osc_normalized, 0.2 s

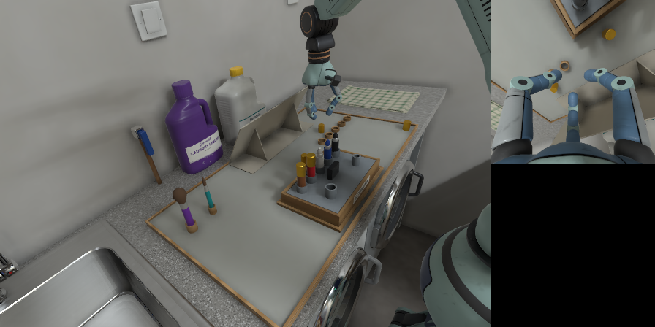R 452 -214 142, -1 1 -100, 90 44 -1, 41, tips 0 -29 147, 25 14 146, -25 14 147. Base. Camera 96 469 475, 61 -58 -55, -75 -65 -15

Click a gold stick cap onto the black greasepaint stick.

[0.110, -0.256, -0.080, -0.002, 0.000, -0.212, 0.41, 0.000, 0.000, 0.000, 0.000, 0.000, 0.000, 0.000, 0.000, 0.000, 0.000, 0.000, 0.000]
